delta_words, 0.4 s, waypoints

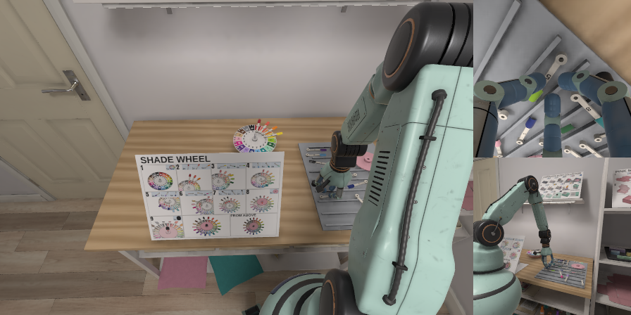R 335 695 402, 11 99 -2, -20 4 98, 16, tips 0 -16 146, 14 8 146, -14 8 146. Base. Camera 741, 0 78 63, 100 0 0

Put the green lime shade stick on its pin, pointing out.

R down 22 tipaway 0 close 1t500500500i500500500m500500500 B500500500
